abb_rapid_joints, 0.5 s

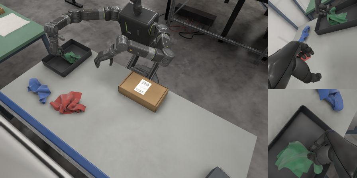R joints 107 42 -81 62 85 -96 20, 603 -326 928, -47 0 -88, 88 0 -47, 0, tips 14 35 125, 21 49 125, 5 50 126, -12 47 122, -27 49 110. L joints 109 34 -70 86 98 -73 -3, 570 71 1032, 4 -7 -100, -53 84 -8, 61, tips 15 -9 124, 21 -85 126, 4 -84 125, -13 -85 122, -28 -87 109. Torso joints 172. Base. Camera 1172 668 1883, -51 -31 -80, -55 83 3
T_ROB_R: MoveAbsJ [107.1,41.5,-80.7,62.0,84.8,-96.0,20.3], vmax, fine, tool0;
T_ROB_R: g_MoveTo 0.0;
T_ROB_R: Set_thumb [14.5,34.9,124.9];
T_ROB_R: Set_index [20.7,48.7,125.1];
T_ROB_R: Set_middle [5.0,49.8,125.7];
T_ROB_R: Set_ring [-12.5,46.8,121.7];
T_ROB_R: Set_little [-27.5,48.5,109.6];
T_ROB_L: MoveAbsJ [108.6,34.2,-70.0,85.8,98.2,-73.1,-3.4], vmax, fine, tool0;
T_ROB_L: g_MoveTo 60.9;
T_ROB_L: Set_thumb [15.2,-8.8,124.3];
T_ROB_L: Set_index [20.9,-84.8,125.6];
T_ROB_L: Set_middle [4.3,-84.4,124.9];
T_ROB_L: Set_ring [-12.8,-84.7,121.9];
T_ROB_L: Set_little [-28.0,-86.5,109.3];
Set_torso [172.4];
Set_base [0.0,0.0,0.0];

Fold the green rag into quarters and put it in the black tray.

T_ROB_R: MoveAbsJ [106.9,40.8,-80.7,60.7,84.6,-95.7,19.7], vmax, fine, tool0;
T_ROB_R: Set_thumb [18.8,69.9,108.4];
T_ROB_R: Set_index [19.2,30.4,116.5];
T_ROB_R: Set_middle [4.8,40.8,120.8];
T_ROB_R: Set_ring [-12.5,46.7,121.7];
T_ROB_R: Set_little [-27.5,48.5,109.5];
T_ROB_L: MoveAbsJ [108.5,33.8,-70.0,85.3,98.2,-73.1,-4.3], vmax, fine, tool0;
T_ROB_L: g_MoveTo 60.6;
T_ROB_L: Set_thumb [15.0,-8.7,124.3];
T_ROB_L: Set_index [21.2,-84.6,125.4];
T_ROB_L: Set_ring [-12.8,-84.1,121.9];
T_ROB_L: Set_little [-28.0,-86.7,109.3];
